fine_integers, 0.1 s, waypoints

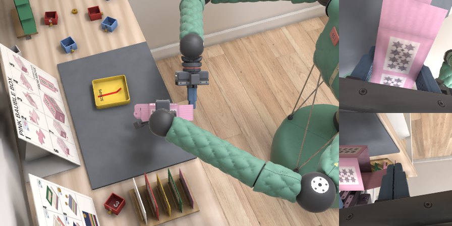R 752 61 112, 20 68 -70, -98 12 -16, 0. L 854 49 97, -20 -68 -70, -19 -68 71, 56. Base. Camera 1112 1063 1534, -16 -57 -81, -96 29 -1
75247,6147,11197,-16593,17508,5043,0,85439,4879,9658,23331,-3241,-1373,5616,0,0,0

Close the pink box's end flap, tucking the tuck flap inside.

75867,5964,11141,-19397,13681,3193,0,85339,4893,9689,23379,-3262,-1349,4853,1,-10,-8
